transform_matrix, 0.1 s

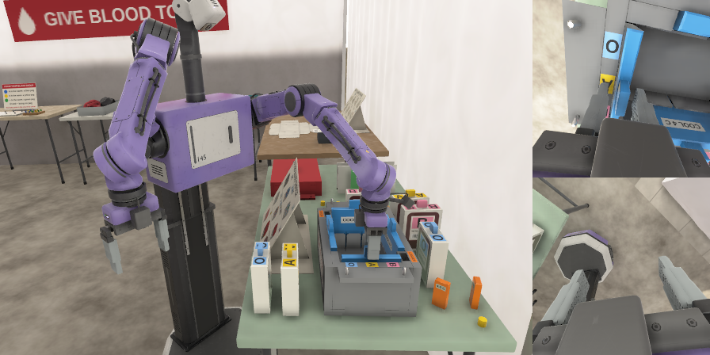R 374 -406 323, 0 0 -100, 0 -100 0, 94. L 630 92 192, 0 1 -100, -63 78 1, 34. Base. Camera 1016 -671 724, -66 66 -36, 72 69 -5
right matrix: 1.000 0.000 0.001 0.374 0.000 -1.000 0.001 -0.406 0.001 -0.001 -1.000 0.323; gripper: 0.094
left matrix: -0.776 -0.631 0.001 0.630 -0.631 0.776 0.008 0.092 -0.006 0.006 -1.000 0.192; gripper: 0.034
base: 0.000 0.000 0.000

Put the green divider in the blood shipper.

left matrix: -0.776 -0.631 0.001 0.630 -0.631 0.776 0.009 0.094 -0.006 0.006 -1.000 0.213
